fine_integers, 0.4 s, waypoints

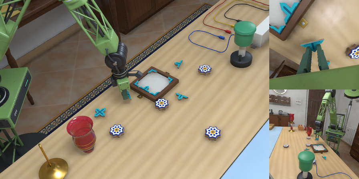R 705 -42 42, 0 0 -100, 27 -96 0, 17. Base. Camera 896 -1097 1098, -10 72 -69, 99 1 -13
70517,-4166,4243,31087,4344,-26,1749,0,0,0

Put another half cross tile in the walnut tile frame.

83070,6893,4927,29489,10812,5,983,9,20,-2
